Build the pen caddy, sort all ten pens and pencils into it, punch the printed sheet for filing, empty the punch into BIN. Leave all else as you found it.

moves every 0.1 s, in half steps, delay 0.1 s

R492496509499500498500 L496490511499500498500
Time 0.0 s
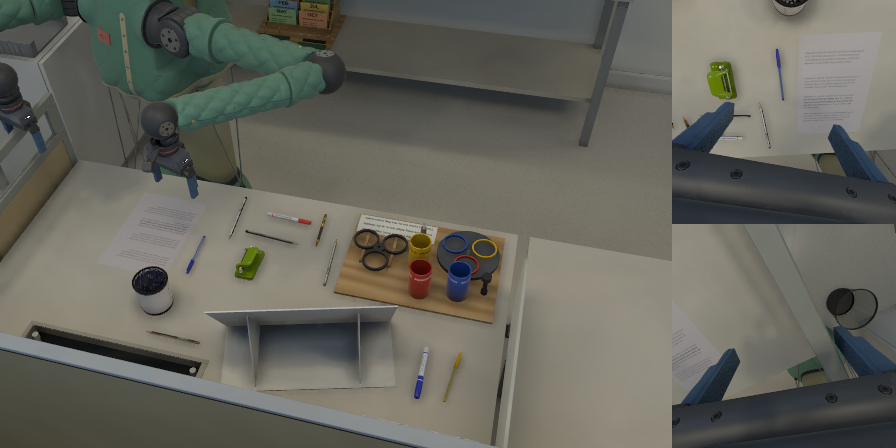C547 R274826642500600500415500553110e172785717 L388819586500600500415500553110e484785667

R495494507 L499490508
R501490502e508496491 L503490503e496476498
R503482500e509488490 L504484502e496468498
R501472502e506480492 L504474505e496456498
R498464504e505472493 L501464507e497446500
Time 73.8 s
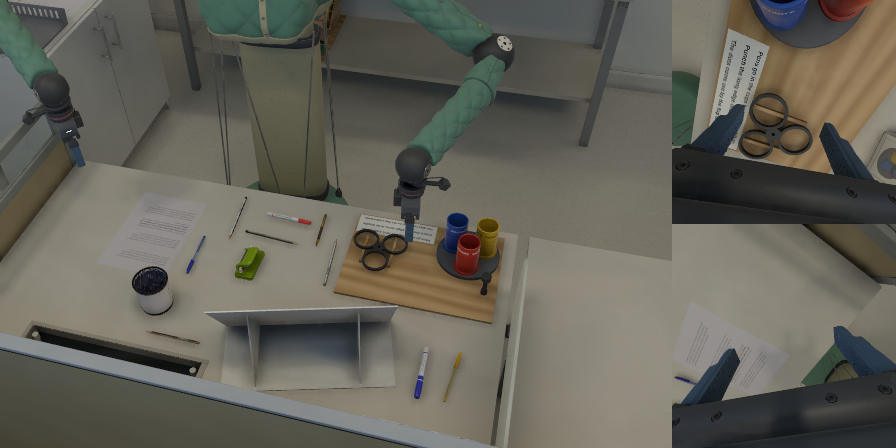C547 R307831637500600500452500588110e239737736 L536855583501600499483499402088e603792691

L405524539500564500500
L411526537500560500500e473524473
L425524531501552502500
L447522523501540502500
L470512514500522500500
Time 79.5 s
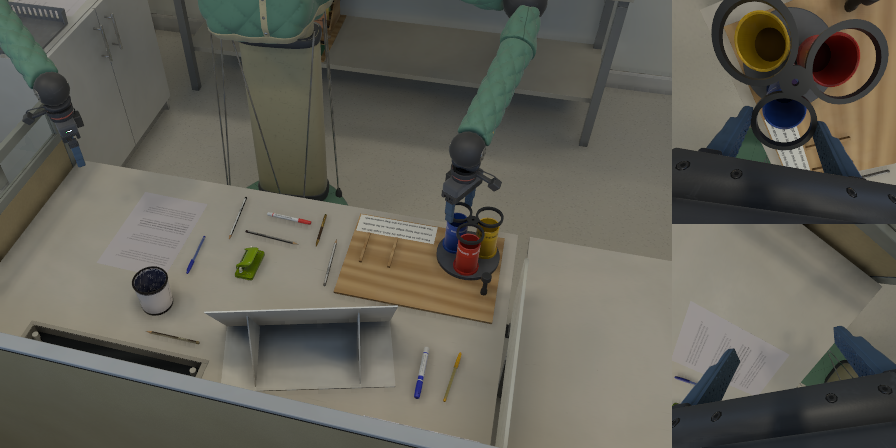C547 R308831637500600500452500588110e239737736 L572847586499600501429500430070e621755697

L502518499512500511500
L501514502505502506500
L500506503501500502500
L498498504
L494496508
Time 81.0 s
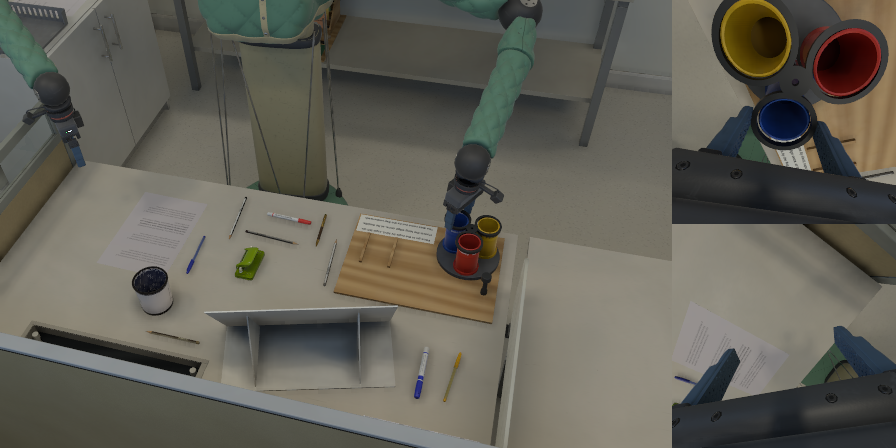C547 R308831637500600500452500588110e239737736 L571854586494600505429500429070e618763696

L500516503491500489500
L500524503
L498526504
L498526504
L500524503
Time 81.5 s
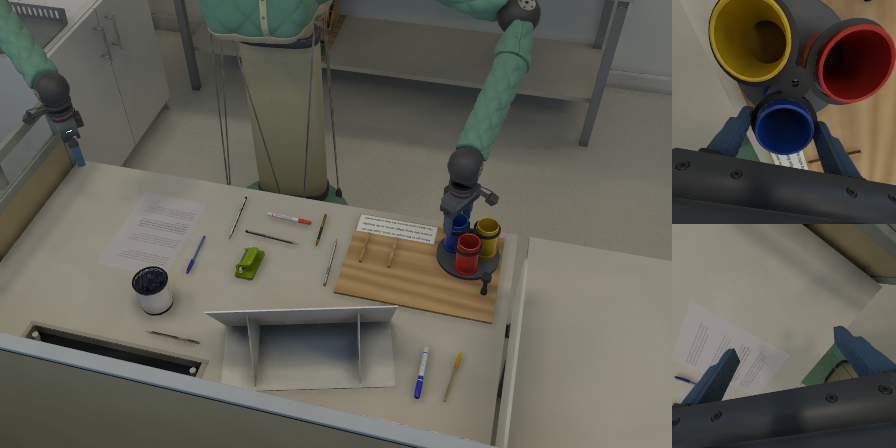C547 R308831637500600500452500588110e239737736 L571860586500600501429500429070e618765697

L500516503500500500500
L501508504500500500518
hold
hold
hold
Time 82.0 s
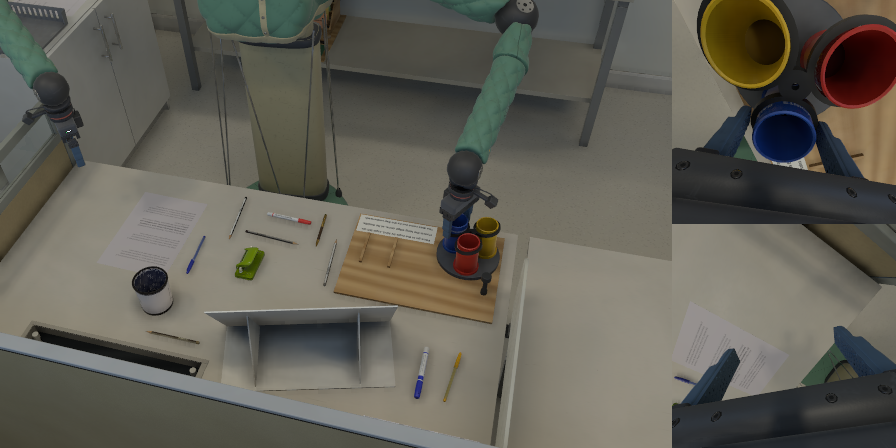C547 R307831637500600500452500588110e239737736 L571862586500600501429500430085e617767697

L500498503
hold
hold
hold
hold
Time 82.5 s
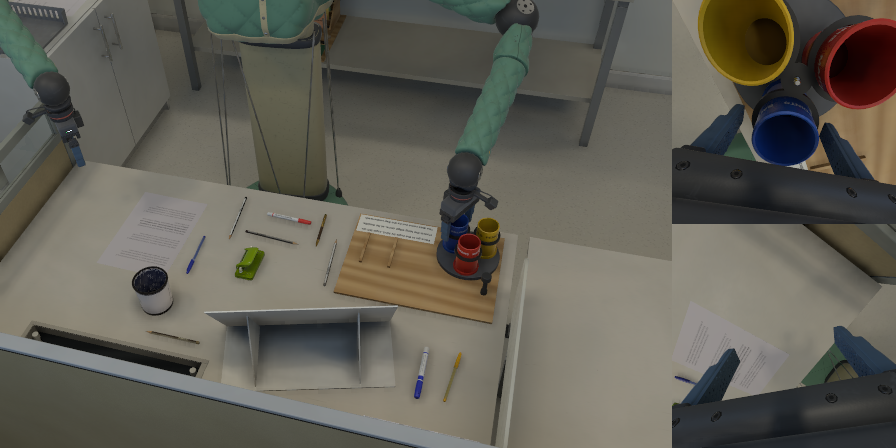C547 R308831637500600500452500588110e239737736 L571863586499600501429500429088e617767697

hold
hold
hold
L501498502
hold
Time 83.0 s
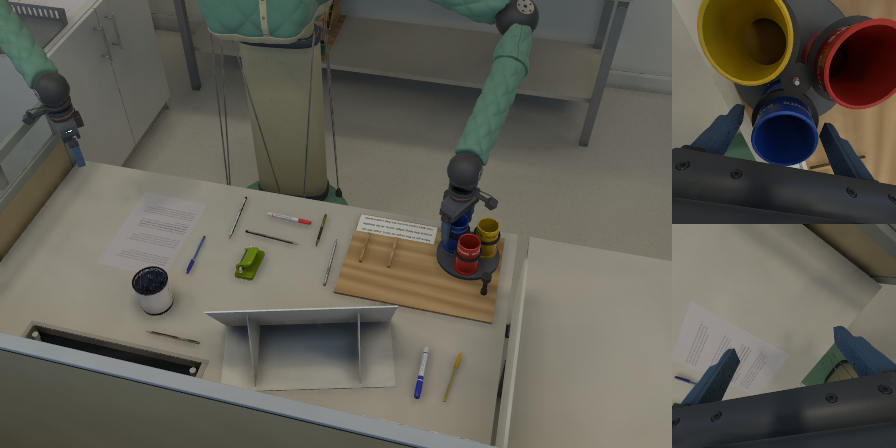C547 R308831637500600500452500588110e239737736 L571863586499600501429500429088e617767697

hold
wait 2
L500460503
L500426497500498500462
L515422464499492498500
L527442429500488500500
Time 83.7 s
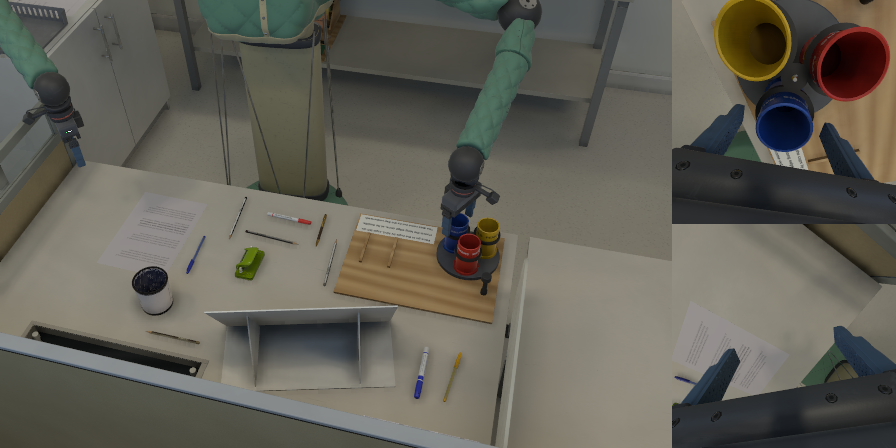C547 R308831636500600500452500588110e239737736 L572856585500600501430500429088e619762697

L536468403500484500500
L540492389500482500500
L540504386499484498500
L538510393499484498500
L531516415499486498500
